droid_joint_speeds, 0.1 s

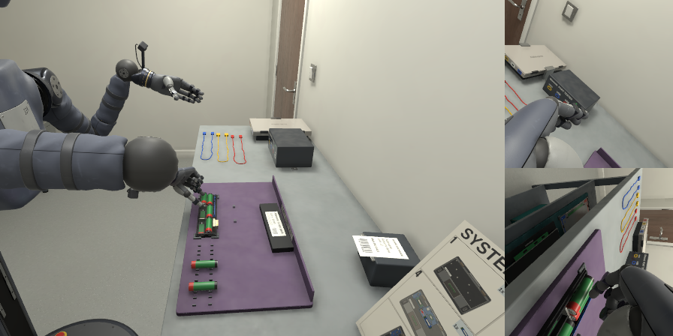R joints 86 6 -116 105 21 -57 31, 496 105 55, 69 -17 -70, 12 98 -12, 46, tips 15 5 124, 15 89 125, 6 44 73, -10 40 64, -21 38 58. L joints 7 42 32 135 56 -80 86, 482 340 327, 60 -69 -41, -73 -68 7, 96, tips 15 12 123, 21 -106 124, 4 -106 125, -13 -107 122, -28 -104 102. Torso joints 736. Camera 459 -713 566, 22 87 -44, 97 -22 4

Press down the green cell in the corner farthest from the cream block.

[-0.17, -0.03, -0.05, -0.10, -0.17, 0.02, 0.04, 0.52, 0.000, 0.000, 0.000, 0.000, 0.000, 0.000, 0.000, 0.000, 0.000, 0.000, 0.000, 0.000, -0.004, 0.003, 0.013, 0.01, 0.00, -0.02, 0.00, -0.01, 0.00, 0.01, 0.00, 0.000, 0.000, 0.000, 0.000, 0.000, 0.000, 0.000, 0.000, 0.000, 0.000, 0.000, 0.000, 0.000, 0.000, 0.000, 0.001]
